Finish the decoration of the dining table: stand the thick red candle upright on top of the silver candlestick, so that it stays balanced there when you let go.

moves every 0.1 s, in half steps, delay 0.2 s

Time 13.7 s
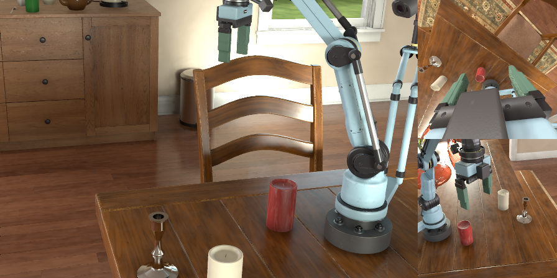C522 R520592624500600500547500588094

hold
R503506495
R511518486
R520532475
R530544464
R538556455
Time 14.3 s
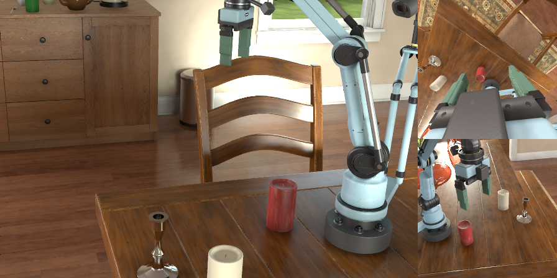C522 R521595622500600500547500588094

R543566447
R547570444
R548572443
R548572443
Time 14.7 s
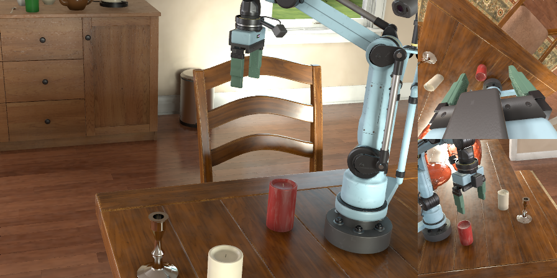C522 R529607613500600500547500588094

R548570443
R548570443
R546572442
R546574442
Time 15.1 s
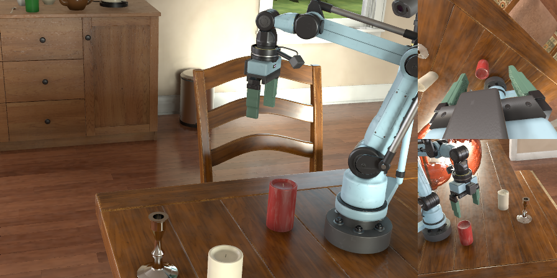C522 R540624599500600500547500588094

R547574444
R543574451
R534574458
R525568468
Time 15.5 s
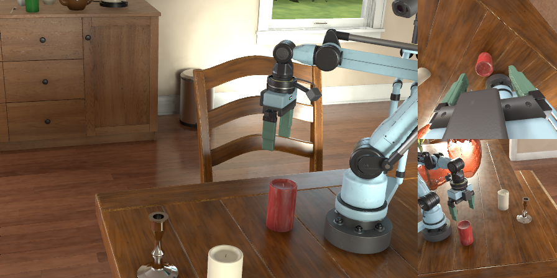C522 R548637589500600500547500588094

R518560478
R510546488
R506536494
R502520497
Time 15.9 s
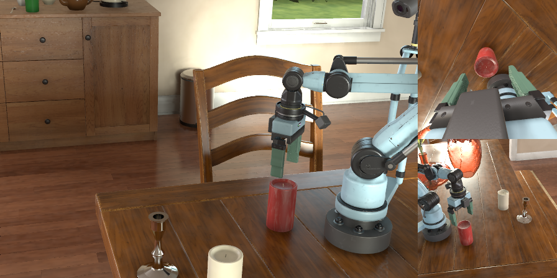C522 R553651583500600500547500588094

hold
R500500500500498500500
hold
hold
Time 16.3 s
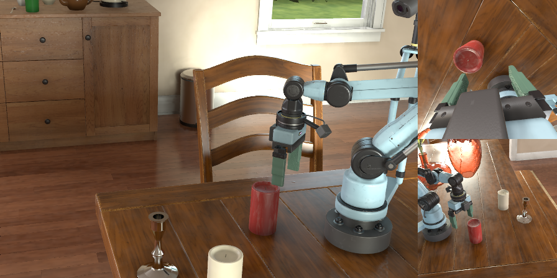C522 R553654582500600500547500588094

R489502495
R476502489
R463502484
R456504479
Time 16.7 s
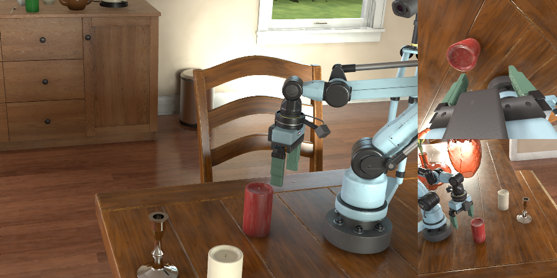C522 R552655582500600500546500589094

R456504479
R461502483
R468502487
R478502491
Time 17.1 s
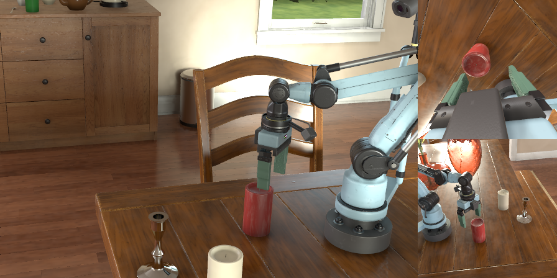C522 R543655578500600500546500589094

R489500495
hold
hold
hold
